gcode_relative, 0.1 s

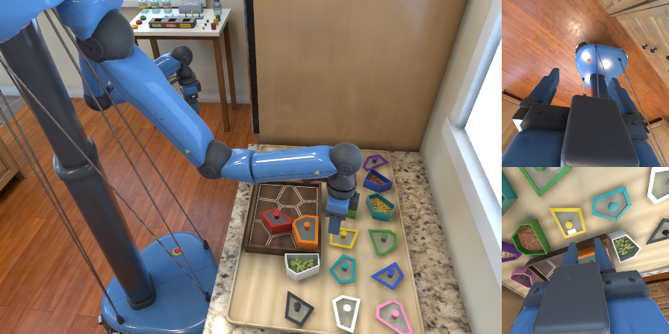R 493 -516 106, -1 0 -100, -66 -76 0, 33. L 300 216 87, 0 0 -100, 0 -100 0, 94. Base. Camera 93 -1028 882, 24 70 -67, 93 -37 -5

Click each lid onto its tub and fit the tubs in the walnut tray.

M100 (base) 0.0 -22.3 2.4
